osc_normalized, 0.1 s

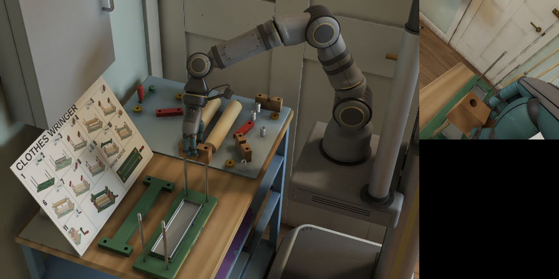R 400 294 199, -10 0 -100, 2 100 0, 17, tips 14 23 104, 18 52 106, 4 53 106. Base. Camera -87 1379 1249, 29 -70 -65, -93 -38 -1

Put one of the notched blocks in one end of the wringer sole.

[-0.001, 0.000, -0.050, -0.014, -0.005, -0.002, 0.95, 0.000, 0.000, 0.000, 0.000, 0.000, 0.000, 0.000, 0.000, 0.000, 0.000, 0.000, 0.000]
